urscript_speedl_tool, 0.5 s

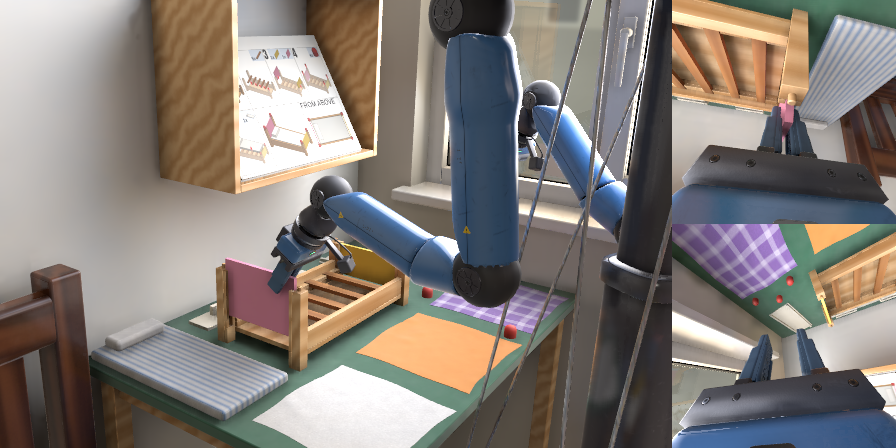R 338 342 1473, -31 84 45, -83 0 -56, 36. L -96 495 1225, -43 85 31, -58 1 -81, 12. Base. Camera 1399, 1 29 96, 100 -2 0

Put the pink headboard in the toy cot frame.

speedl(in_tool([0.000, 0.000, 0.000, 0.00, 0.00, 0.00]), a=5) # right
rq_move(156) # right
speedl(in_tool([0.013, 0.001, 0.020, 0.00, 0.00, 0.00]), a=5) # left
rq_move(254) # left
set_base([0.000, 0.000, 0.000])
